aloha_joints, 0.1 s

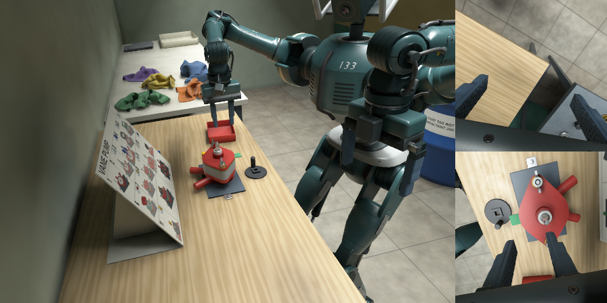R joints 122 36 -110 106 -65 83 -9, 421 -134 204, 0 0 -100, 96 -29 0, 40. L joints -17 125 26 97 124 -92 21, 405 389 289, 0 0 -100, 0 100 0, 110. Torso joints 352. Base. Camera 850 689 624, -41 -77 -49, -86 50 -8
[-0.288, 2.176, 0.460, 1.695, 2.157, -1.598, 0.361, 1.00, 2.125, 0.627, -1.917, 1.855, -1.142, 1.454, -0.153, 0.36, 0.352, 0.000, 0.000, 0.000]

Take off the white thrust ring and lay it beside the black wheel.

[-0.287, 2.175, 0.460, 1.696, 2.157, -1.598, 0.361, 1.00, 2.033, 0.610, -1.958, 1.808, -1.228, 1.387, -0.185, 0.36, 0.352, 0.000, 0.000, 0.000]
